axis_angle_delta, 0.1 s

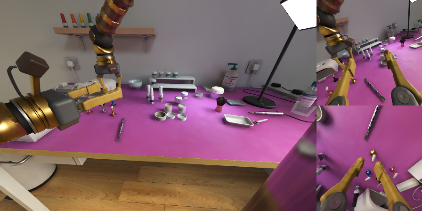R 614 -208 110, -1 0 -100, 41 91 0, 28. L 456 -137 183, 31 -95 0, -95 -31 0, 76. Camera 157 -61 283, 65 -60 -47, -67 -74 1

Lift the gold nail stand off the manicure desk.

right position: 0.7 1.6 -1.6; rotation: 0.33 -0.16 0.93 0.9
left position: 0.0 0.0 0.0
